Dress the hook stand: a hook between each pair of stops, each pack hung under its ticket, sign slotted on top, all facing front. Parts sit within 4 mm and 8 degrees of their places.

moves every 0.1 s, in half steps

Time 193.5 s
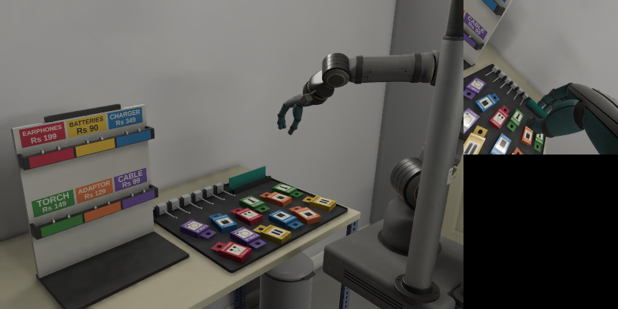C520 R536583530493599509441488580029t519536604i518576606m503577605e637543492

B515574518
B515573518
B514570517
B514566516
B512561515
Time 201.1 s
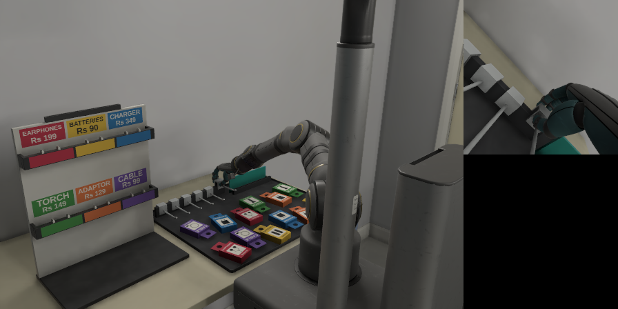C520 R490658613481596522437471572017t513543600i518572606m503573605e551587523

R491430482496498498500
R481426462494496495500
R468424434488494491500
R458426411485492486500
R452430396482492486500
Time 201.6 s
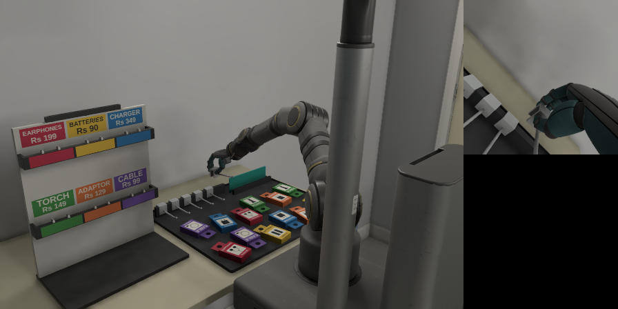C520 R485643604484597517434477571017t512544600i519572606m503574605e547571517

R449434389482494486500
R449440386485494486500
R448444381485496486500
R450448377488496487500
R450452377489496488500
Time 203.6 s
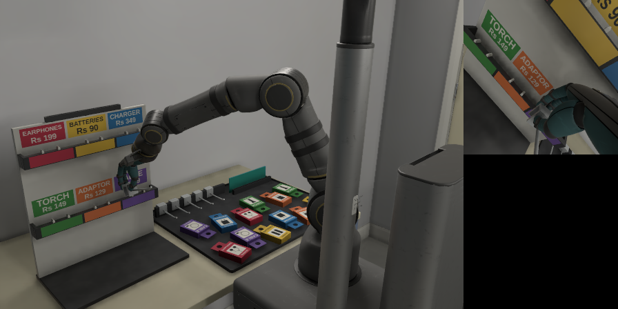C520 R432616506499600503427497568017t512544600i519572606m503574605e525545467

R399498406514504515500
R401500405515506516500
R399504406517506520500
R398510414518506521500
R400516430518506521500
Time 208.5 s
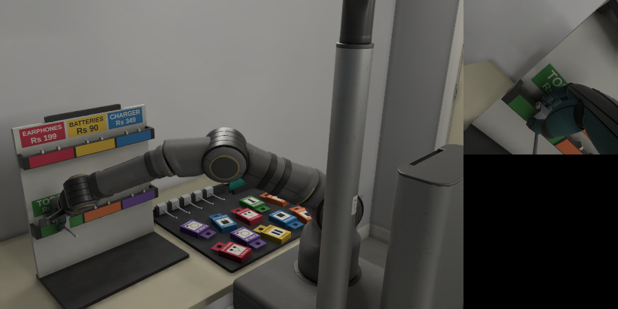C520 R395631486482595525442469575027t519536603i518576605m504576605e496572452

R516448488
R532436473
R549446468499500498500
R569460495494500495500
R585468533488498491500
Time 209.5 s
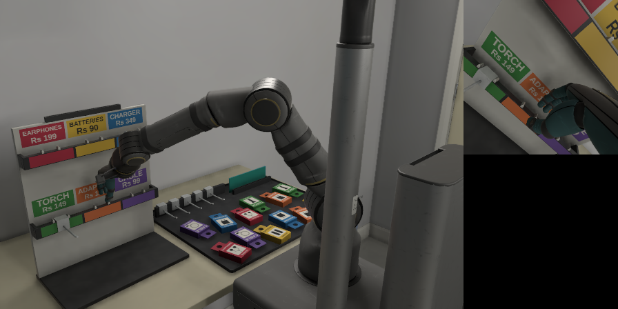C520 R424618502489599513437483576027t519536603i517576605m504576605e518549459

R605494606491498494500
R607496605492500496500
R608498607495500496500
R605504609
R595508613
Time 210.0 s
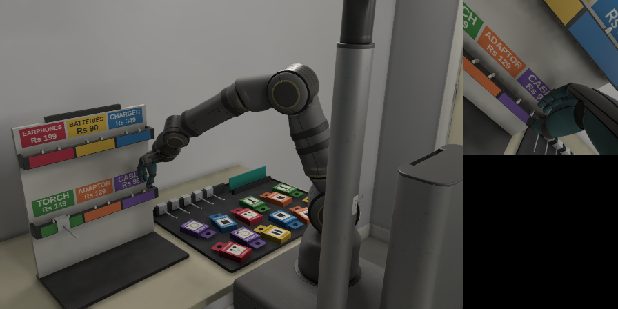C520 R446618524491599509436488576027t519536603i517576605m504576605e530542466

R581516621502502499500
R568524627504504499500
R554534632506504498500
R544542635507502500500
R537550635507500500500
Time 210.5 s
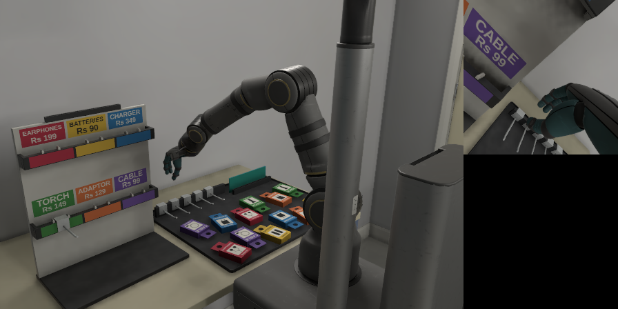C520 R458624550492599512437486577027t519536603i517576605m504576605e531544476

R534554635508500501500
R536558634508498504500
R536560631508498507500
R539564628509496508500
R539568626508496511500
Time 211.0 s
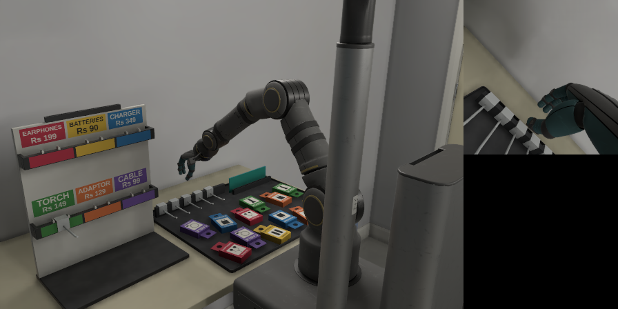C520 R465636577489598517437480575027t519536603i517576605m504576605e531554497

R543576620510494513500
R543582610511494514500
R535584584510496513500
R523582550
R511560522504498505500
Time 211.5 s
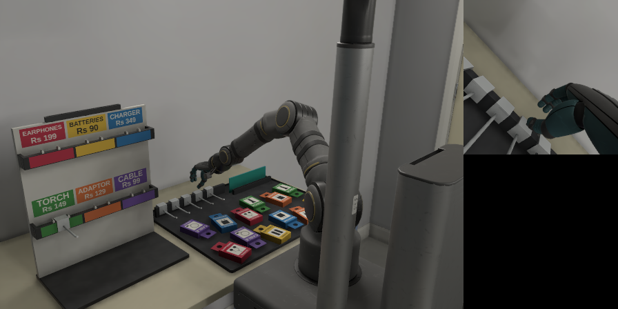C520 R472653596481596522437471572027t519536603i517576605m504576605e540572516

hold
R501510502
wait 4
R499500498
hold
hold
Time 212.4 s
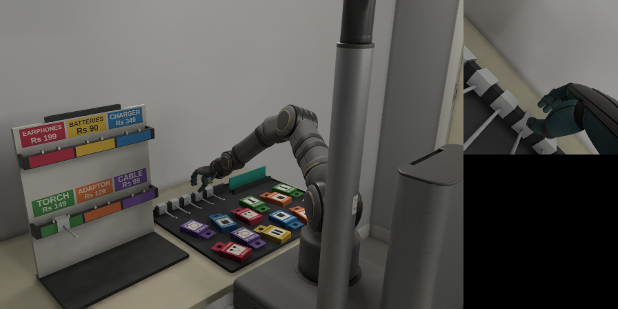C520 R472656596480595522436470571027t519536603i517576605m504576605e541575518

hold
R496514501
R494528502500502500500
R496540501
R498540501
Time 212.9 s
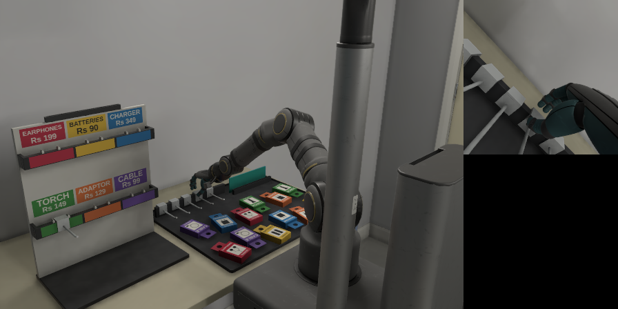C520 R471660596480595523437470572027t519536603i517576605m504576605e539578518

R502526499
hold
hold
R500500500
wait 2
Rt497511495i500494500m500494500
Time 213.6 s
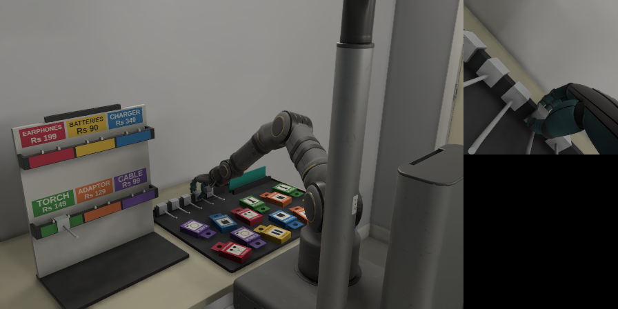C520 R471663596481595523437470572027t519536603i517576605m504576605e538579519

hold
Rt498511495i500494500
Rt499510495i501494500m499494500
Rt499511494m499494499
Rt498510494i501494500
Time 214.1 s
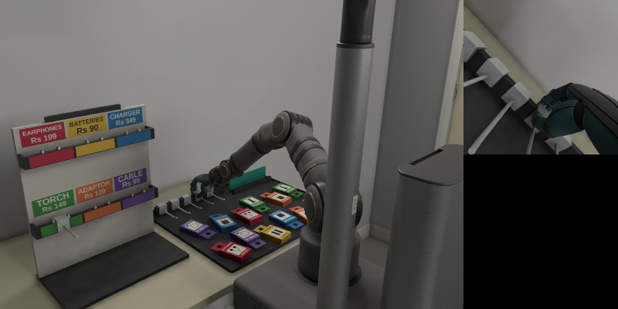C520 R471663596481595523437470572016t515543600i518572605m503572606e538579519

hold
Rt499509495
Rt500509495
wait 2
R500478500
R502458499
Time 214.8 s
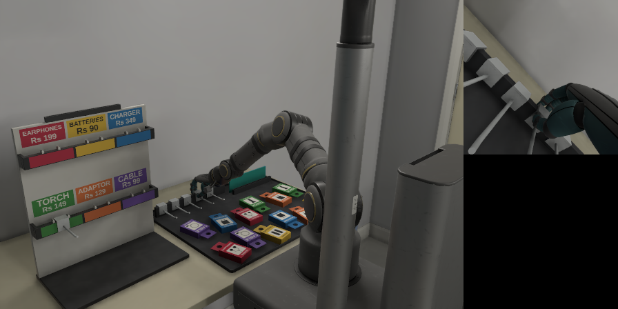C520 R471662596481595523437470572016t514544600i518572605m503573605e538579519

R502440499
R501436494497500500500
R494428482496500498500
R491422464494500495500
R483418438491500492500
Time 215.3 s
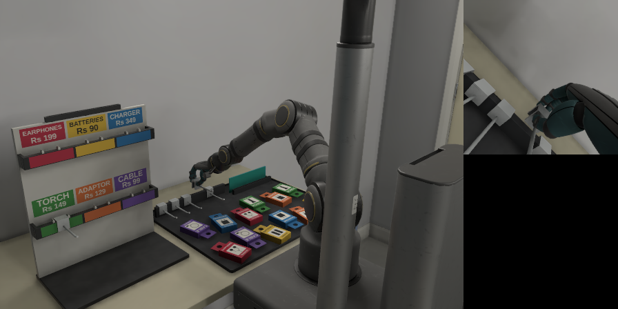C520 R471649594481596521437472572016t514544600i518572605m503573605e540570515

R478416414489500488500
R472418396488500487500
R472420386490500487500
R474426382492502489500
R474430379491502492500
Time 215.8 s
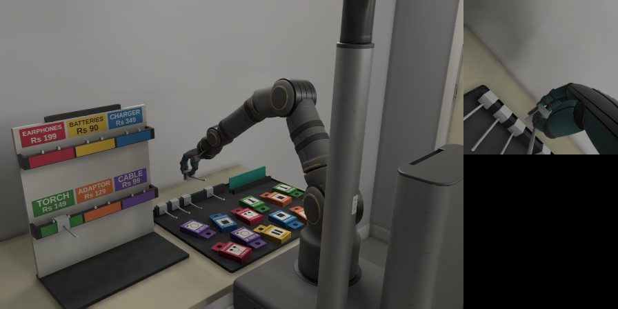C520 R466632573489598515435482574016t514544600i518572605m503573605e535553497

R475434376492502493500
R475440376494500495500
R472446373495498496500
R468452371
R461460372497496500500
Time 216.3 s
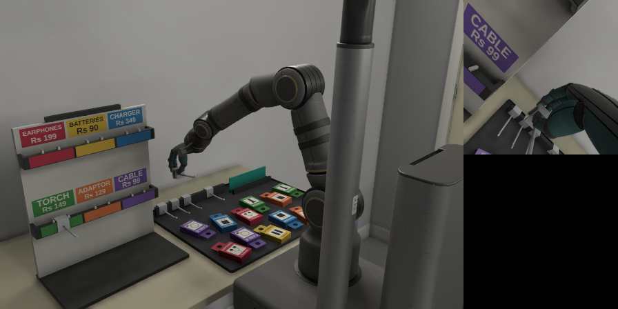C520 R460620547492599511434487574016t514544600i518572605m503573605e535543477

R451468375
R439476379500496503500
R426484385501496504500
R414490389502496506500
R406496395505498506500
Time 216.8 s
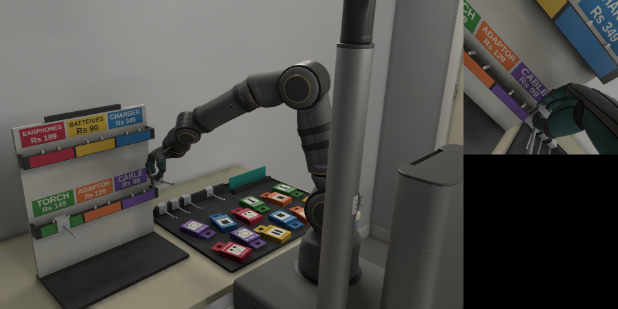C520 R447615522490599511433486573016t514544600i518572605m503573605e536541468

R401500399507498510500
R399506403510498510500
R399512416512498513500e434526485
R398520434512500513500e426534488
R410524473
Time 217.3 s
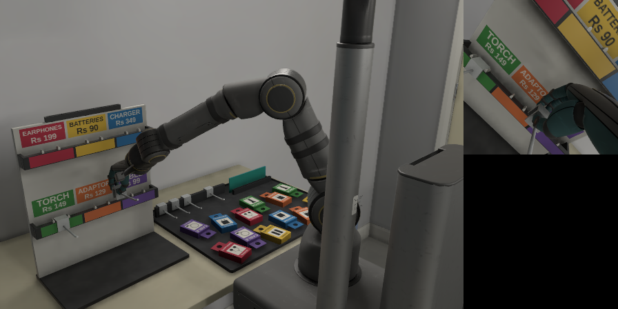C520 R426617503484597518433476570016t514544600i518572605m503573605e524545464

R426526508505500506500
R455518524
hold
hold
R501498504
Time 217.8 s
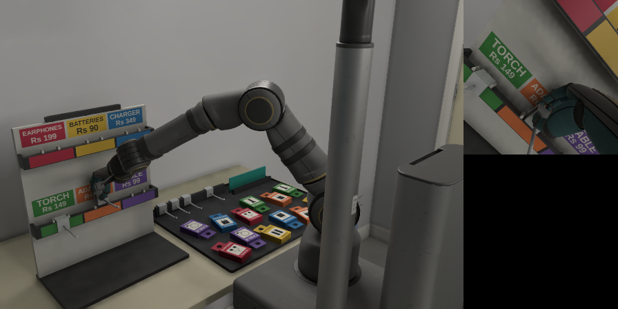C520 R416621504481596520434473570016t514544600i518572605m503573605e515550465

hold
hold
R498504507503502500500
R494508509503504500500
R494514509
R496516505
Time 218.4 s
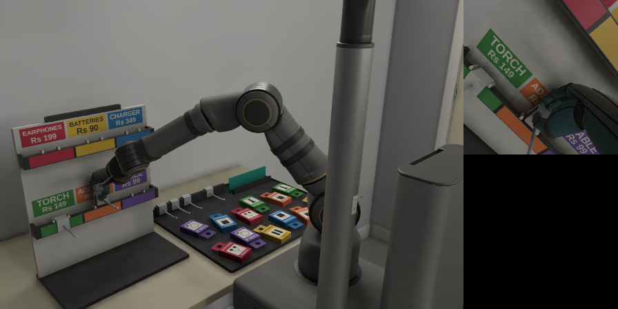C520 R415622505481596521435472570016t514544600i518572605m503573605e514551465

R500520503
R501522502
R501526502
R501528502
R501528502
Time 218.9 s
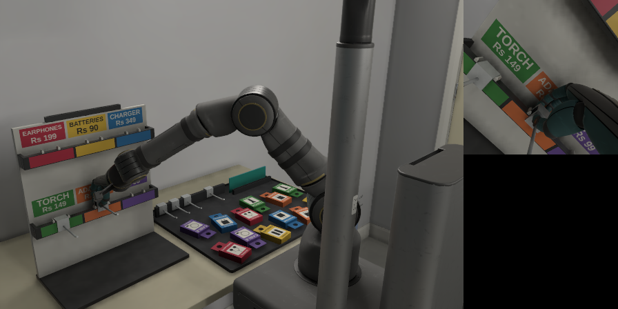C520 R415627505482596521435472571016t514544600i518572605m503573605e511553465

R501526502
R501518502
hold
hold
hold
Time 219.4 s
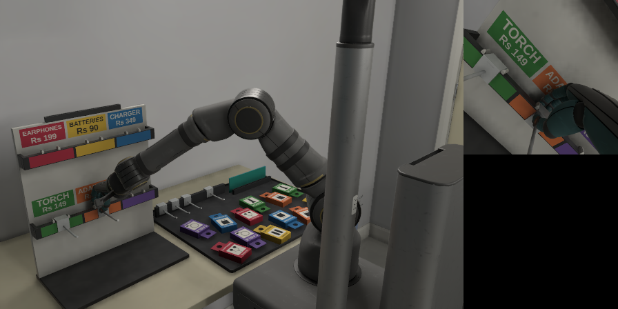C520 R415630505481596521435472571016t514544600i518572605m503573605e510554464

hold
hold
R502498503
R504498505
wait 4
Rt502489504i500504500m500505500
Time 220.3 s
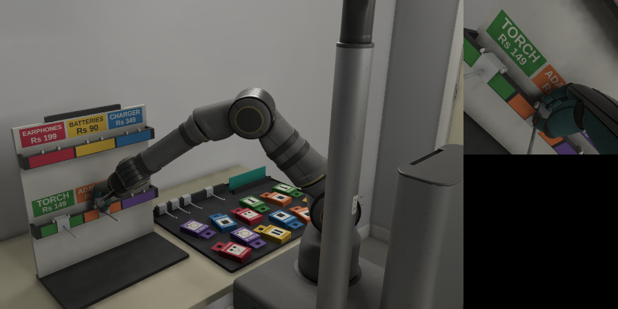C520 R415630506481596521435472571017t514543600i518572605m503573605e510554464

Rt502488504i500506499m500506500
Rt502488504m500506500
Rt503494502i500503500m500505500
Rt503501501i500500501
Rt502504500i500498501
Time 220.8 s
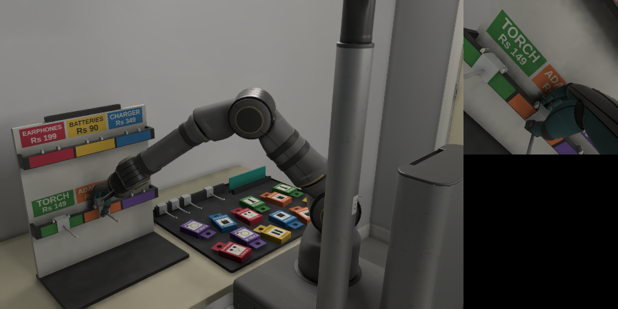C520 R415630505481596521435472571032t518533605i518578605m503576606e510554464

Rt501504499
Rt500503499m500502500
hold
Rm501501500
Rm501501499
Rm501500499
R500500503m500500499
hold
R504486499m499501501
R511460492m498501501
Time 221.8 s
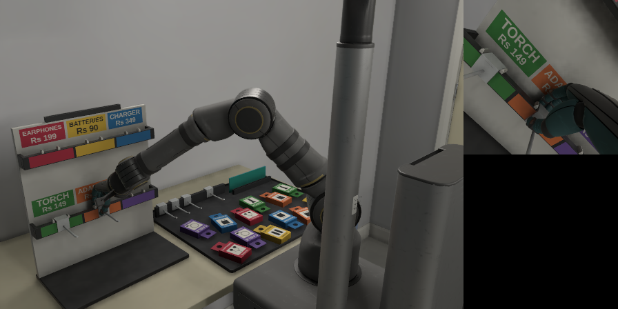C520 R415630506481596521435472571027t519536604i518576606m503575605e510554464

R523442480
R540442467m500500501
R560454477498500497500m501500500
R583468507492500493500i499500500m502500500
R599478548490500490500
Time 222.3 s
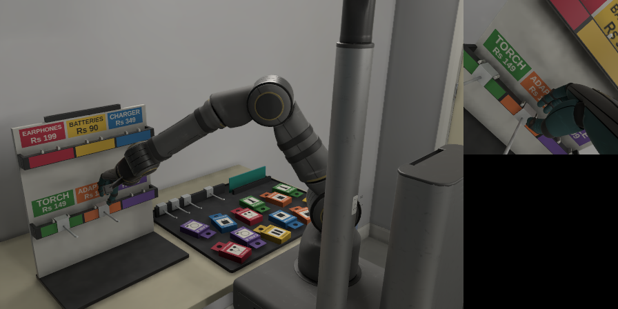C520 R424620501482596520435473571027t519536604i518576606m503576606e521546463

R607486579489498488500
R608490597492500489500
R604494605493502490500
R597498612496504491500
R583506620496506491500
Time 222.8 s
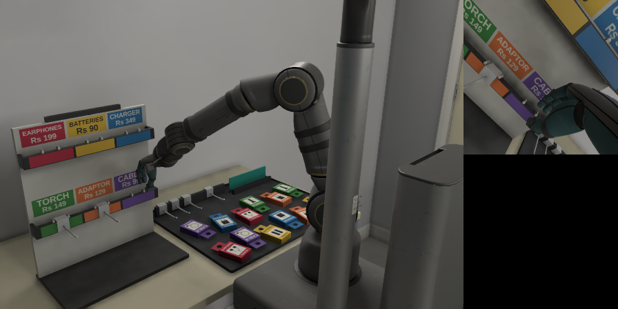C520 R446618520489598514433482572027t519536604i517576606m503576606e534541467

R566520628497506490500
R546534633
R530548636
R520556636503500500500
R517562635504500505500
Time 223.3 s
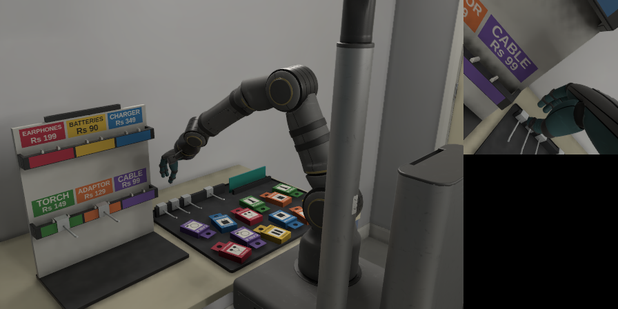C520 R455625546494599513435486574027t519536604i517576606m503576606e530545479

R518566634506498508500
R519570631506496511500
R522572629508496514500
R525576626509498516500
R527580620512498516500
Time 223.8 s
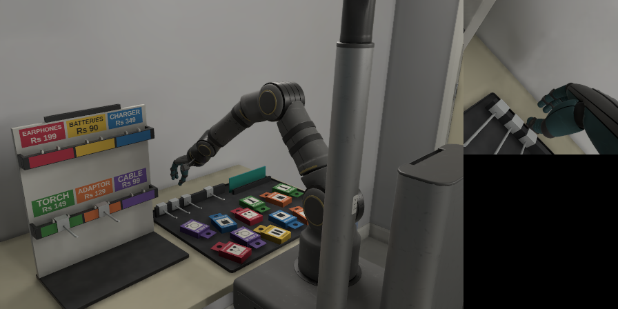C520 R459639574487598517435478573027t519536604i517576606m503576606e528557499

R525586599511498514500
R516590568
R508574537505498506500
R501546514
R501518504
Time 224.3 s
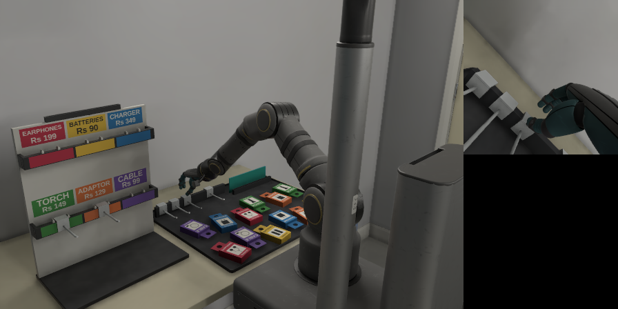C520 R462655588480596522436471571027t519536604i517576606m503576606e528571511

hold
hold
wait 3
R499500498
hold
hold
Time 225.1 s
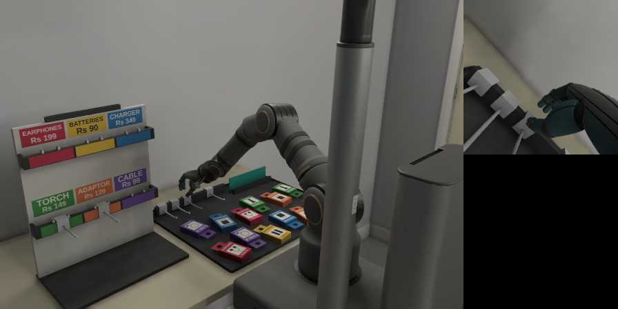C520 R462656588480595522436470571027t519536604i517576606m503576606e527571511

hold
hold
R498512501500502500500
R498526501500504500500
R497536500
R500536500
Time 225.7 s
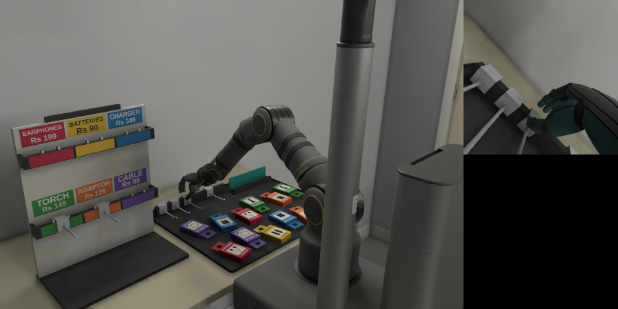C520 R462659588480595522437470572027t519536604i517576606m503576606e525573511

R502526499
hold
hold
hold
hold
Rt497512495i500494500m500494499
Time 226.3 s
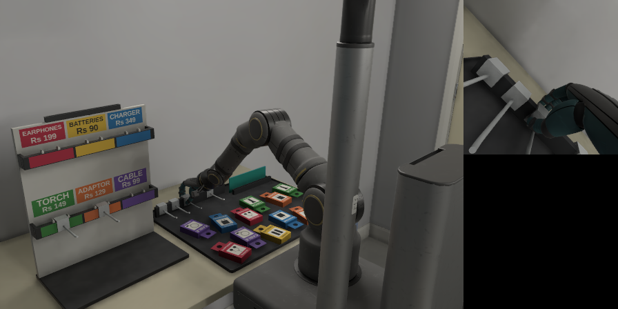C520 R462663588480595522437470572027t519536604i517576606m503576606e523575511

hold
Rt498511495i500494500m500494500
Rt499511494i501494500m500495500
Rt499511494
Ri501494500
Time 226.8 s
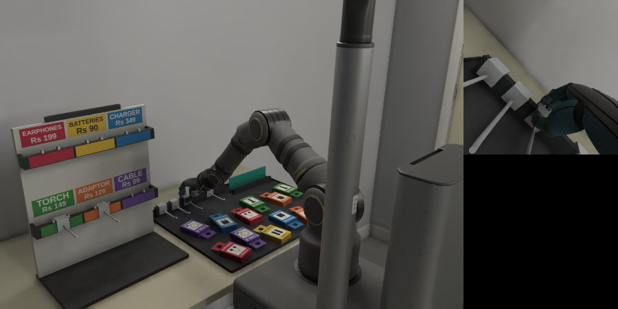C520 R462663588480595522437470572017t516544601i518573606m503573606e523575511

Rt499510494m500495499
hold
Rt499509495
hold
hold
